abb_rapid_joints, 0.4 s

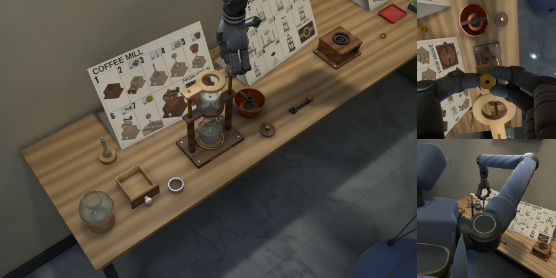R joints 109 30 -111 86 -79 17 18, 873 -191 1095, 1 1 -100, -61 80 0, 13, tips 0 -20 158, 15 15 159, -15 15 160. Torso joints 755. Base. Camera 706 772 2059, 14 -58 -81, -97 -24 0
MoveAbsJ [109.4,29.6,-111.4,85.9,-79.1,17.1,17.6], vmax, fine, tool0;
g_MoveTo 12.7;
Set_thumb [0.0,-19.9,158.5];
Set_index [15.2,15.3,159.4];
Set_middle [-15.2,15.2,160.3];
Set_torso [754.7];
Set_base [0.0,0.0,0.0];

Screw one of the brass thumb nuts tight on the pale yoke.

MoveAbsJ [106.8,30.2,-106.8,85.1,-82.8,14.8,62.9], vmax, fine, tool0;
g_MoveTo 0.3;
Set_thumb [0.0,-13.5,155.4];
Set_index [15.2,10.7,157.0];
Set_middle [-15.2,10.2,156.9];
